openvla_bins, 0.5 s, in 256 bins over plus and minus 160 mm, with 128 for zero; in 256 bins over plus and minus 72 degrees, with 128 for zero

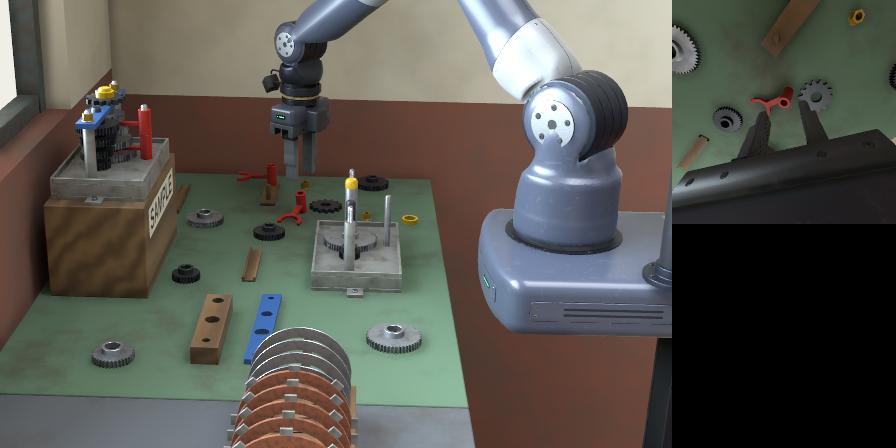R -62 -94 1869, -2 93 36, 55 -30 78, 38. Camera 669, 2 -93 -36

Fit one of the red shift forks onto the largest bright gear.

129 139 134 129 108 121 89
